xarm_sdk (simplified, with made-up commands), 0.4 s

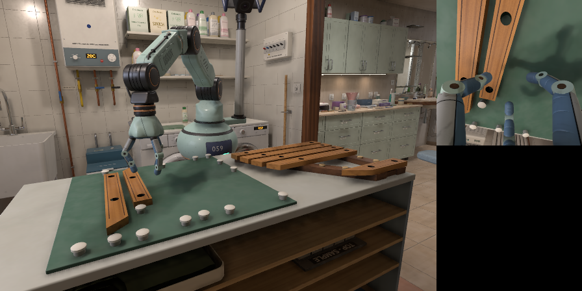R 488 -417 85, 0 -1 -100, 22 97 -1, 68, tips 0 -42 147, 36 21 146, -37 21 147. Base. Camera 1203 -534 294, -88 42 -21, 43 90 -3
arm.set_servo_cartesian([487.6, -417.1, 84.6, -179.6, -0.1, 167.1])
arm.set_gripper_position(407)
arm.move_thumb(0.0, -42.0, 146.5)
arm.move_index(36.3, 20.9, 146.5)
arm.move_middle(-36.7, 21.1, 146.7)
base.move(0.0, 0.0, 0.0)

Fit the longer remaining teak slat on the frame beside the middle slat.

arm.set_servo_cartesian([480.1, -502.2, 75.0, -179.3, 0.1, 177.8])
arm.set_gripper_position(408)
arm.move_thumb(0.0, -42.3, 146.4)
arm.move_index(36.0, 20.6, 146.4)
arm.move_middle(-36.6, 20.9, 146.7)
base.move(0.0, -0.1, 0.0)
